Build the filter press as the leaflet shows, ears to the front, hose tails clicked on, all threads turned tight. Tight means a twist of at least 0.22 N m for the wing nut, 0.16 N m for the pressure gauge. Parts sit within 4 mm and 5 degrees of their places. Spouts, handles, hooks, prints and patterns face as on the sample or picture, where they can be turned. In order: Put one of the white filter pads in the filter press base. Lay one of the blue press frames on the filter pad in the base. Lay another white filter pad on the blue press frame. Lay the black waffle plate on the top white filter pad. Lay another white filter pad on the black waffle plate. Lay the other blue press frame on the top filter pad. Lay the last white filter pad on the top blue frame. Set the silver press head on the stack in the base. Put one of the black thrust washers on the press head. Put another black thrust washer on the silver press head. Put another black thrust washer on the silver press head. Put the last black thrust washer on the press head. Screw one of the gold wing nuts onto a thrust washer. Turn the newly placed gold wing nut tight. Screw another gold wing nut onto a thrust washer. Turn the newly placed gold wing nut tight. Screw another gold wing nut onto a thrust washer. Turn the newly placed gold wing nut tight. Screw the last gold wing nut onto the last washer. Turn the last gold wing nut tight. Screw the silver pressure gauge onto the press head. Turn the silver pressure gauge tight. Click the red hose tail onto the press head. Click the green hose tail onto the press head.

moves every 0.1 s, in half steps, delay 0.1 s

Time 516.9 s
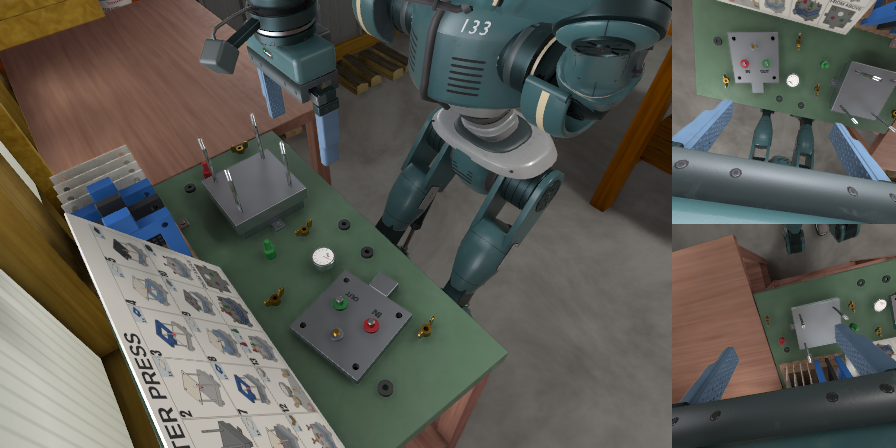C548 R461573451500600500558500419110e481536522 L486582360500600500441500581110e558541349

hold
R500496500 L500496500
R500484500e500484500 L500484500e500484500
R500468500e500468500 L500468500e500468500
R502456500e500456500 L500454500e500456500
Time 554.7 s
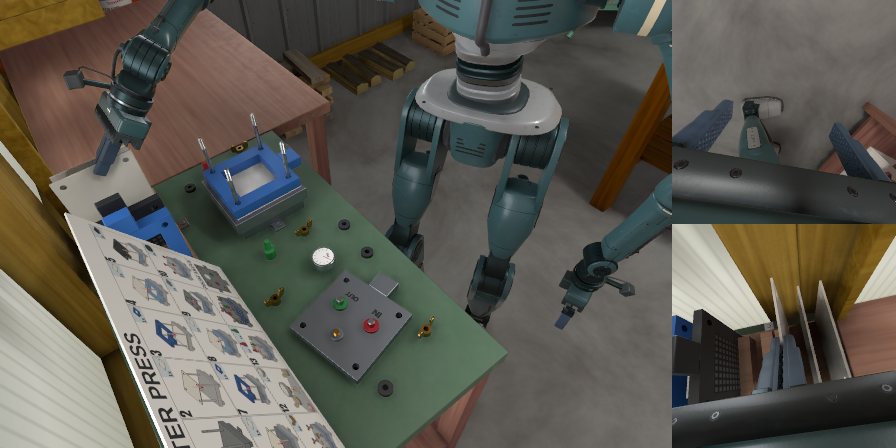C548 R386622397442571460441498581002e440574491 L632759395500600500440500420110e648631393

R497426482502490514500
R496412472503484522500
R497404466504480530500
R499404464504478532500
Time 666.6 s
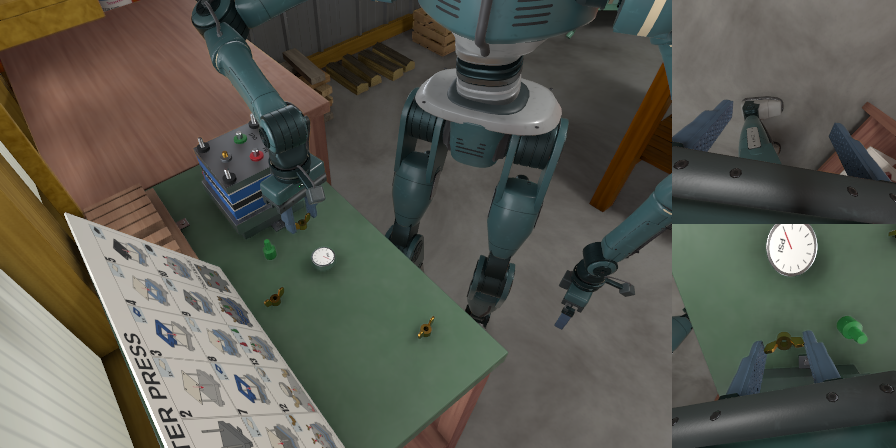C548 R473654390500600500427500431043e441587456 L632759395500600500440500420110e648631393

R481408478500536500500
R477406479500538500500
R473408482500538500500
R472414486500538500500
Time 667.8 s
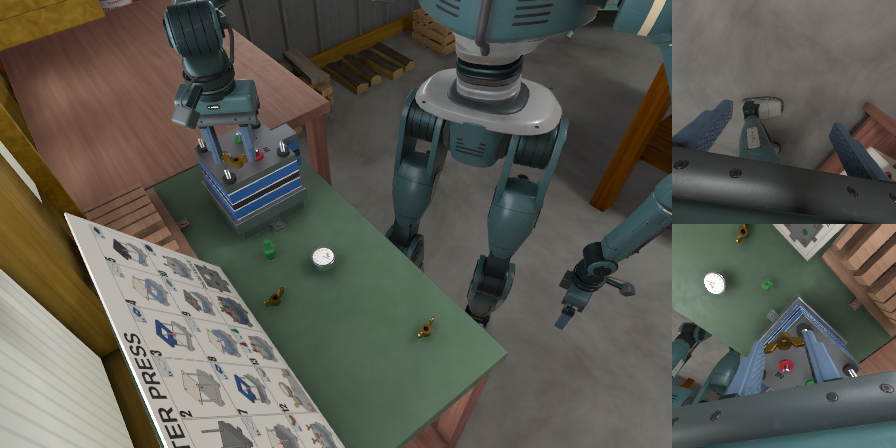C548 R450615391500600500400500507043e437572464 L632759395500600500440500420110e648631393

R485504508500538500500
R491508505500538500500
R493510505500538500500
R493510505500538500500
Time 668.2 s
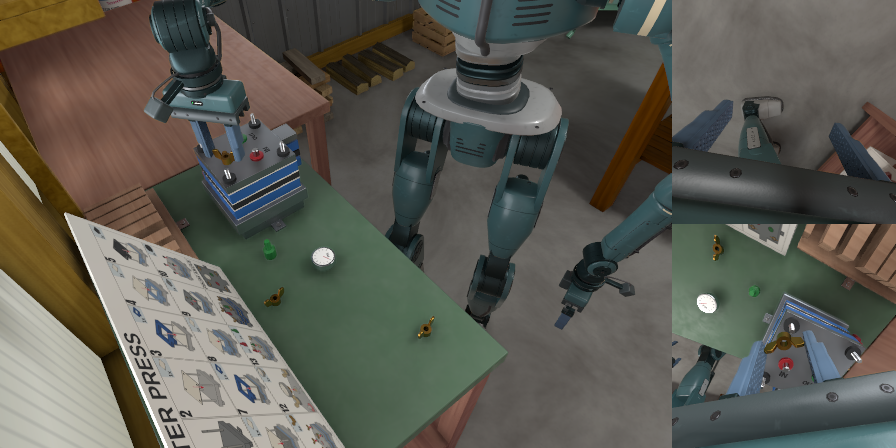C548 R447616392500600500406500534043e437573466 L632759395500600500440500420110e648631393

R493508505500534500500
R493506505500530500500
R494504503500522500500
R496504503500516500500
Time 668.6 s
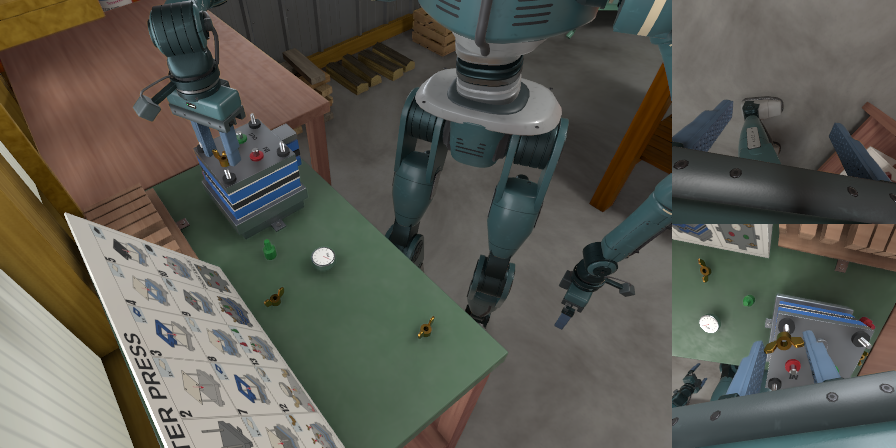C548 R445618393500600500417500556043e437573467 L632759395500600500440500420110e648631393

R498502502500510500500
hold
R500500500500502500500
hold
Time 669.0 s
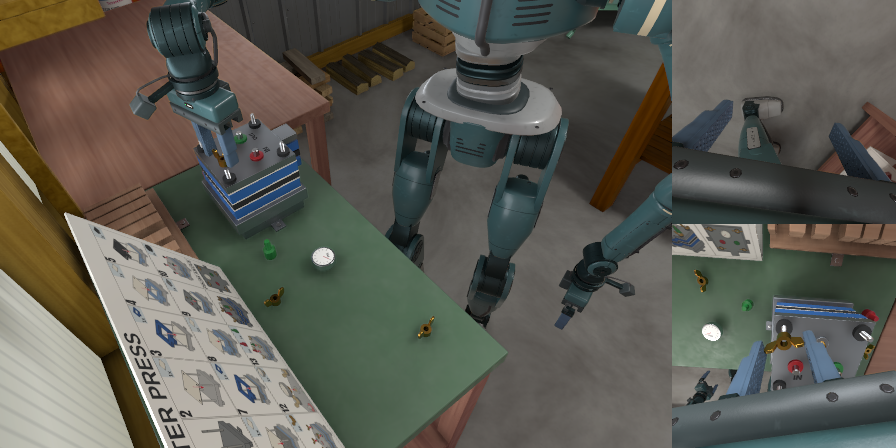C548 R445618394500600500420500561043e437573468 L632759395500600500440500420110e648631393

hold
R500506500502500500500
R500510500
R500514500502500500500
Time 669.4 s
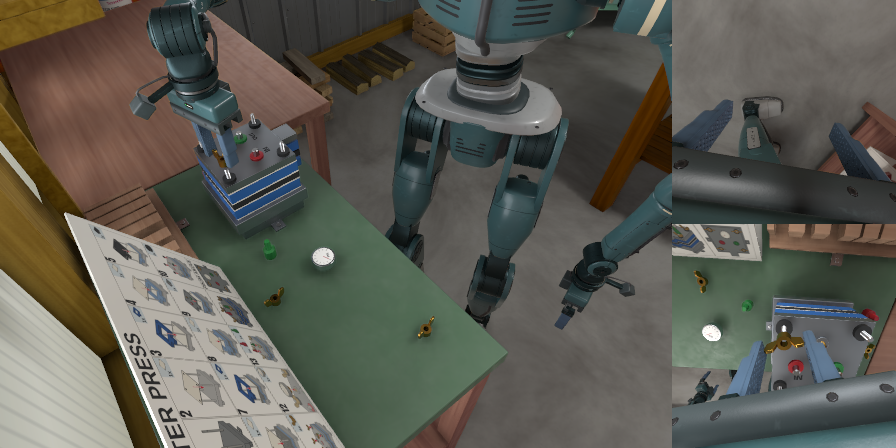C548 R445619394500600501421500561043e437574467 L632759395500600500440500420110e648631393

R500516500
R500518500
R500518498
R500518500
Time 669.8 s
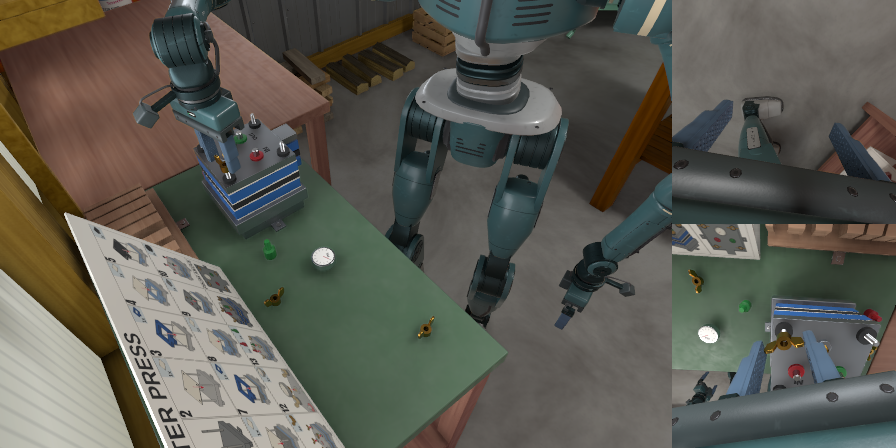C548 R445622394500600501421499561043e437575467 L632759395500600500440500420110e648631393

R500516500
hold
hold
R500502500500516500500
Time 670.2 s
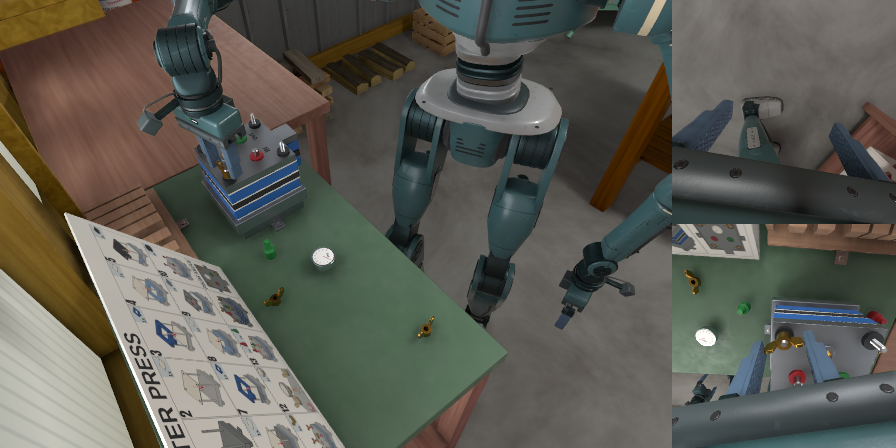C548 R445625394500600501421499561043e437575468 L632759395500600500440500420110e648631393

R500500500500536500500
R500500500500568502500
R500500500500588502510
R500500500500564500509
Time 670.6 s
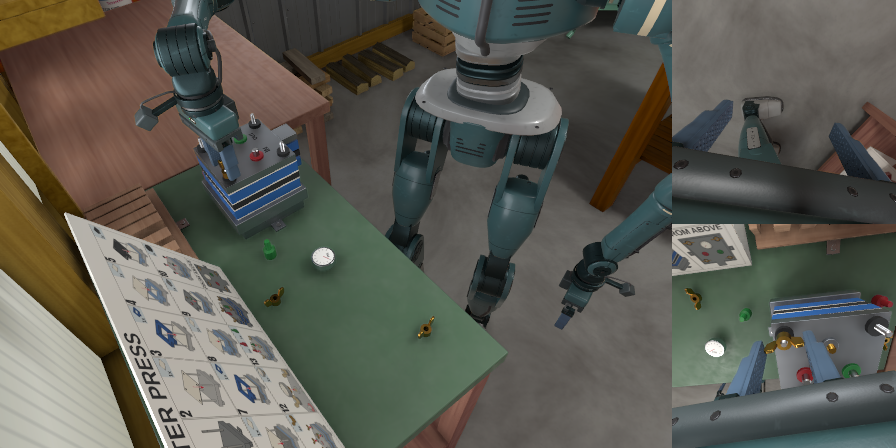C548 R445625394500600501446499584044e437576468 L632759395500600500440500420110e647631393

R500500500500526500500
hold
R498500498
R485498492
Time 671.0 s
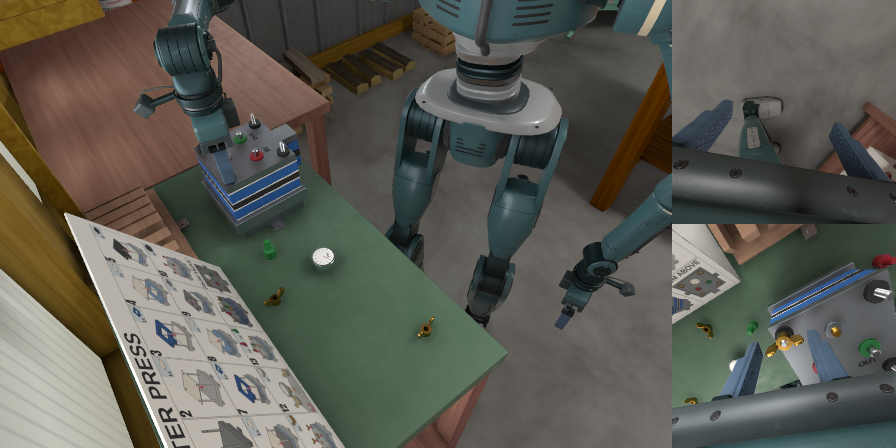C548 R445625394500600501465499593052e437576468 L632759395500600500440500420110e648631393

R472498486
R483498480500502500500
R509500480498500500500
R538500497498488502500
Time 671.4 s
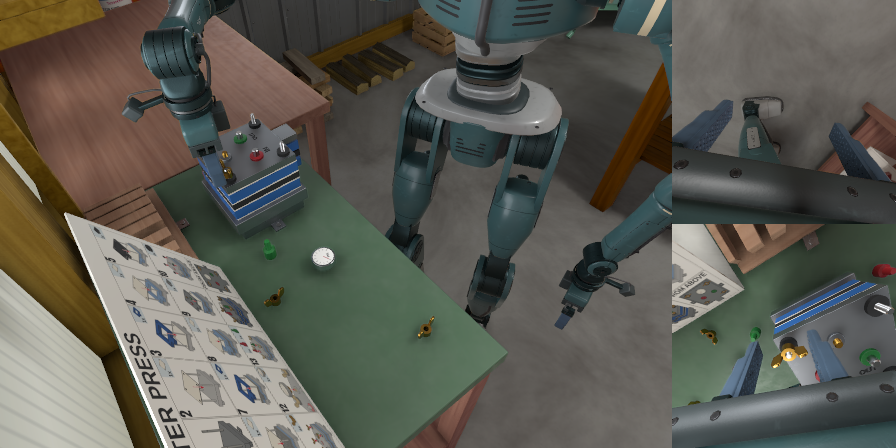C548 R441625391500600501465499594052e437576465 L632759395500600500440500420110e648631393

R557500514500476500500
R558500508500472500500
R548500493500472500500e501498482
R533502477500470500500e502496471
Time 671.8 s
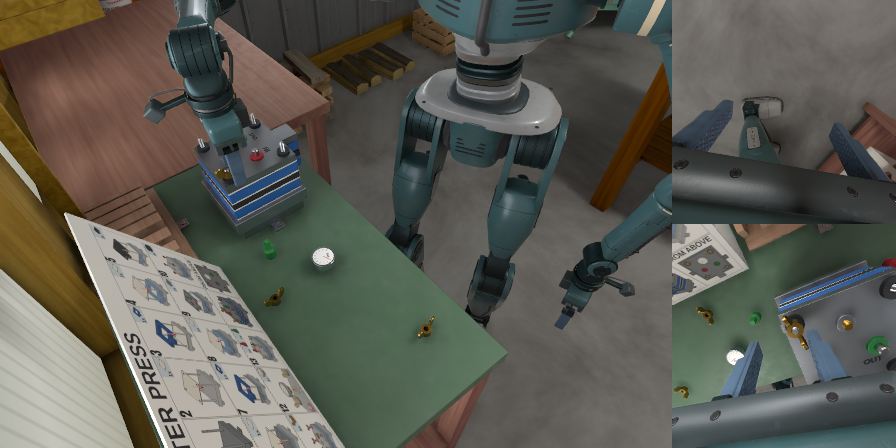C548 R452624391499600500450500587052e437576464 L632759395500600500440500420110e648631393

R518500467500470498500e503498467
R492500461500472498500e505506467
R470498462500472500500e504500473
R461500481500472500500e501494490
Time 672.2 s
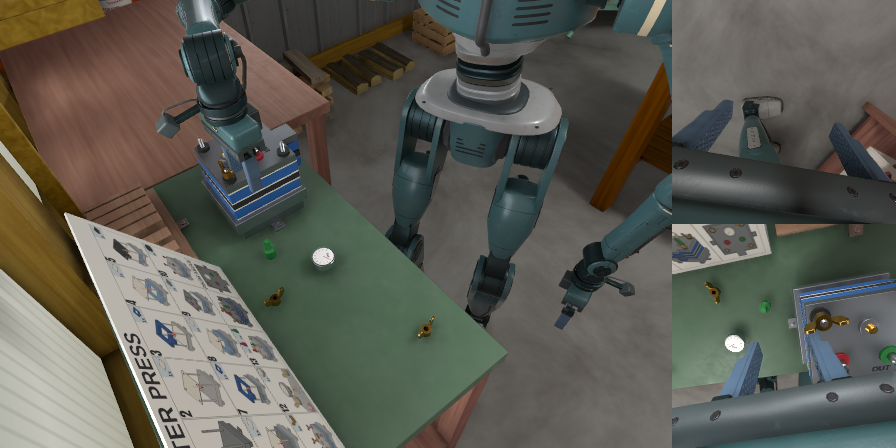C548 R453625385500600501433500575052e438577457 L632759395500600500440500420110e648631393

R462500505500470500500e497496510
R471502526500470500500
R481500539498472500500
R501500552500472500500
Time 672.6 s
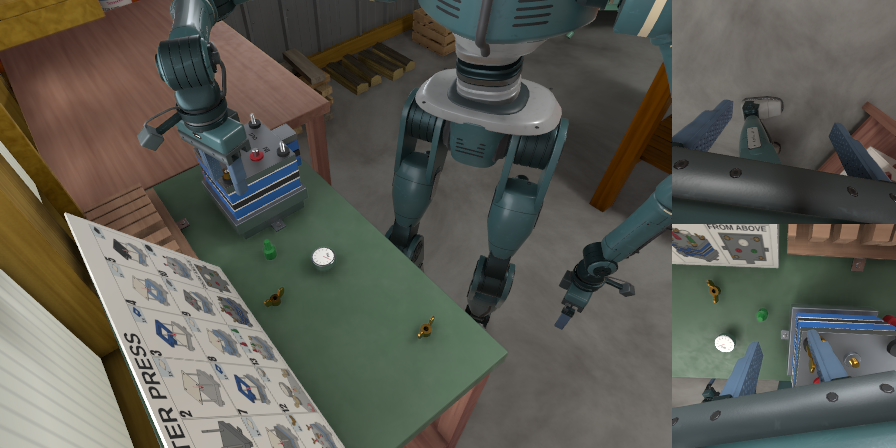C548 R447625386500600500419500558052e437576462 L632759395500600500440500420110e648631393

R523502559500472502500
R539502547502470502500
R544500524502470500500
R540500500502472498500
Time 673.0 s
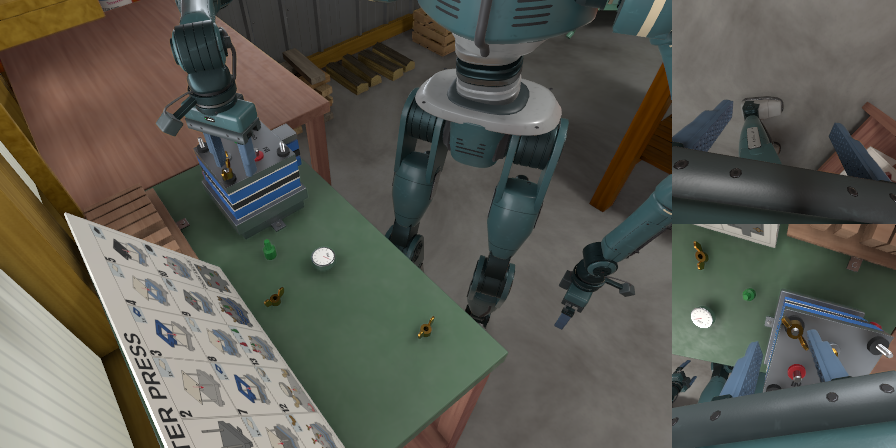C548 R452625396499600500408499540052e437575469 L632759395500600500440500420110e648631393

R534502485502472498500
R519500465500470500500
R499500452500470500500
R480500460500472500500
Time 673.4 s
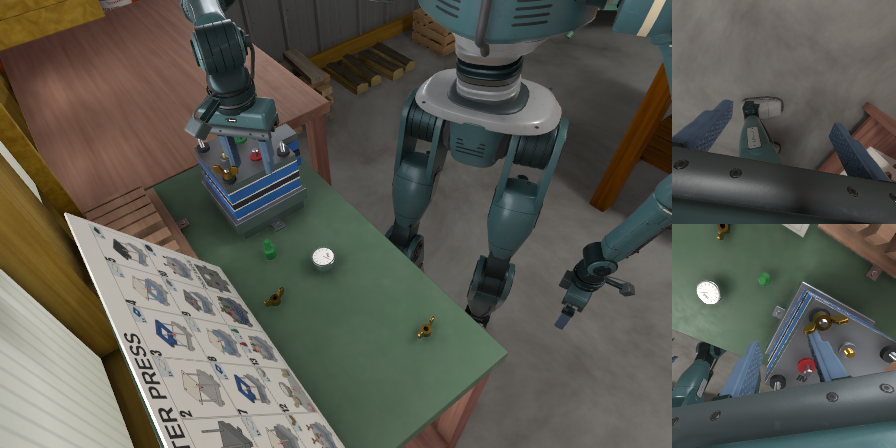C548 R457625392499600501402499520052e437576462 L632759395500600500440500420110e648631393

R469500480498472500500
R462500503498472500500
R462500519498470500500
R470500543500470500500
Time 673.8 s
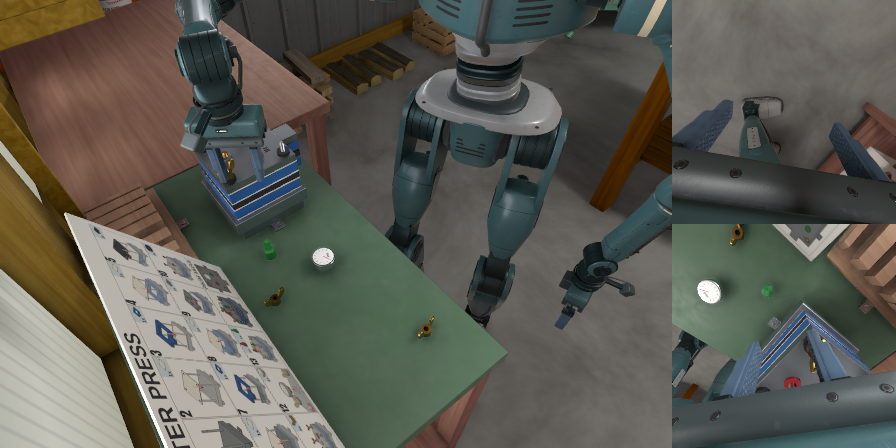C548 R451625389500600500400500499052e437576463 L632759395500600500440500420110e648631393

R485500563500472500500
R503500562500472500500
R521502546500472500500
R531502522502472500500
